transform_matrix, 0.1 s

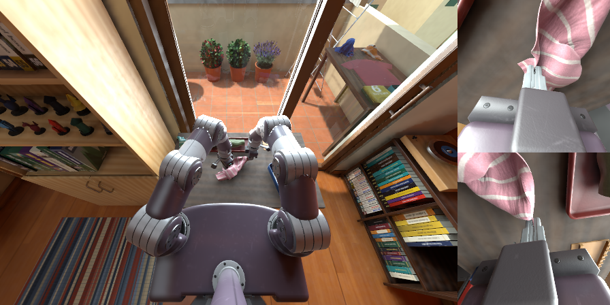R 513 -142 45, 0 0 -100, 100 0 0, 3. L 456 19 30, -1 -1 -100, -80 -60 1, 2. Base. Head 0 57. Camera 14 -1 893, 54 0 -84, 0 -100 0
right matrix: 0.001 1.000 -0.004 0.513 1.000 -0.001 0.003 -0.142 0.003 -0.004 -1.000 0.045; gripper: 0.003
left matrix: 0.598 -0.801 -0.006 0.456 -0.801 -0.598 -0.012 0.019 0.007 0.012 -1.000 0.030; gripper: 0.002
base: 0.000 0.000 0.000
head: 0.000 1.001

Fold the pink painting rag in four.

right matrix: 0.001 1.000 -0.006 0.513 1.000 -0.001 0.003 -0.143 0.003 -0.006 -1.000 0.056
left matrix: 0.557 -0.830 0.001 0.458 -0.830 -0.557 0.000 0.020 0.000 -0.001 -1.000 0.046; gripper: 0.003
head: -0.002 1.001
